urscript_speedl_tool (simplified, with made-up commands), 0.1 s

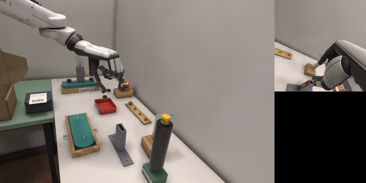R -76 245 583, 32 94 -12, 94 -30 13, 29, tips 22 31 177, 22 99 178, 9 62 105, -14 57 94, -30 56 85. Base. Camera 494, 4 40 91, 99 -10 0

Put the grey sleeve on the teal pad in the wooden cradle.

speedl(in_tool([0.012, -0.011, 0.154, 0.14, -0.77, -0.64]), a=5)
rq_move(221)
set_thumb([-0.005, 0.032, 0.004])
set_index([-0.004, 0.016, 0.005])
set_middle([0.000, 0.000, 0.000])
set_ring([0.000, 0.000, 0.000])
set_little([0.000, 0.000, 0.000])
set_base([0.000, 0.000, 0.00])
